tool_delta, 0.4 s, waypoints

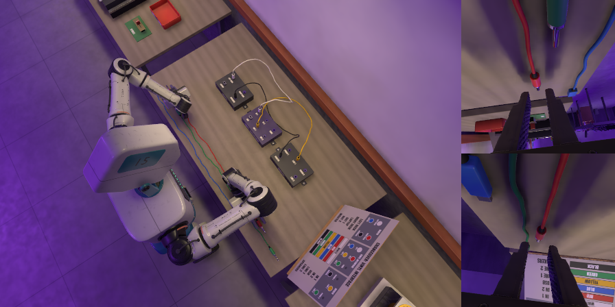R 41 1421 128, 47 51 -72, 84 0 55, 29. L -412 1420 821, -45 59 68, -83 0 -55, 23. Base. Camera 1459, -6 95 31, 100 6 0

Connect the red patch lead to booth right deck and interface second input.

R519500511500500500493 L518500513500500500498
